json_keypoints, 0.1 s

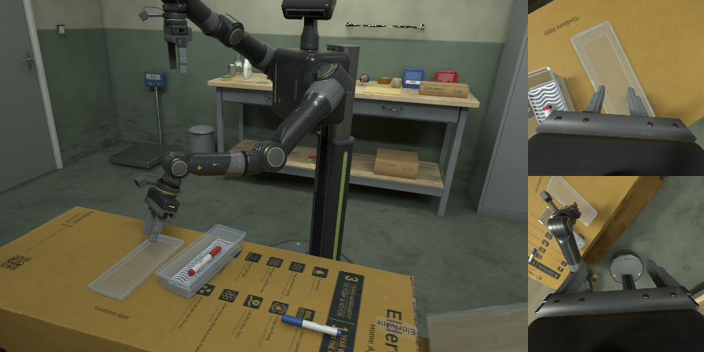R 594 108 1243, 0 0 -100, 0 -100 0, 110. L 759 331 821, 44 8 -89, 19 -98 0, 41. Camera 891 1292 1388, -42 -82 -39, -90 44 2
{"right": {"points": [593.9, 107.9, 1362.7, 593.6, 172.7, 1242.6, 593.7, 42.7, 1242.8]}, "left": {"points": [705.8, 320.7, 928.6, 764.7, 301.0, 821.6, 752.9, 360.4, 821.3]}}

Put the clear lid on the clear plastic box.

{"right": {"points": [594.1, 108.1, 1362.7, 593.8, 172.8, 1242.5, 593.8, 42.8, 1242.8]}, "left": {"points": [712.7, 311.2, 901.4, 771.9, 289.8, 794.8, 762.2, 349.6, 794.6]}}
